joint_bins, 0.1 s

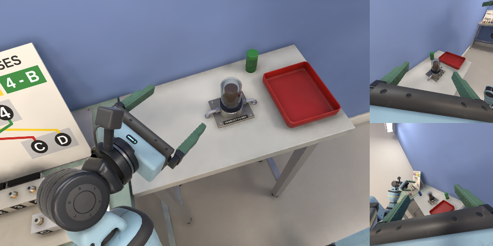R joints 82 36 -14 142 -105 65 28, 414 -85 343, 46 88 -8, 87 -47 -13, 110. L joints 28 49 53 114 110 -89 130, 410 458 212, 66 -68 -32, -75 -60 -25, 107. Torso joints 343. Base. Camera 161 432 569, 52 3 -85, -20 -97 -15

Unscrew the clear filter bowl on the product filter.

128 128 128 128 128 128 128 255 128 137 119 132 122 130 131 239 128 128 128 128
